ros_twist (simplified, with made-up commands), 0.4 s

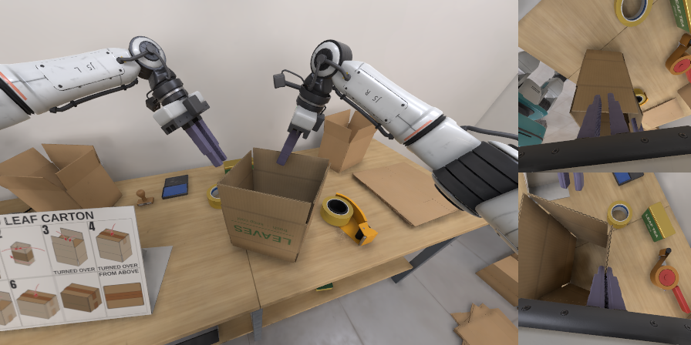R 582 -33 296, 6 29 -96, 98 -22 0, 3. L 536 139 320, -11 -49 -86, 98 -22 0, 14. Base. Camera 155 6 589, 78 5 -63, 7 -100 0

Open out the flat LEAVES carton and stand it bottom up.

right_twist: {linear: {x: -0.001, y: -0.002, z: -0.003}, angular: {x: -0.02, y: -0.01, z: 0.00}}
right_gripper: {position: 0.043}
left_twist: {linear: {x: -0.001, y: -0.001, z: 0.000}, angular: {x: 0.00, y: 0.01, z: -0.01}}
left_gripper: {position: 0.014}
cmd_vel: {linear: {x: 0.000, y: 0.000}, angular: {z: 0.000}}
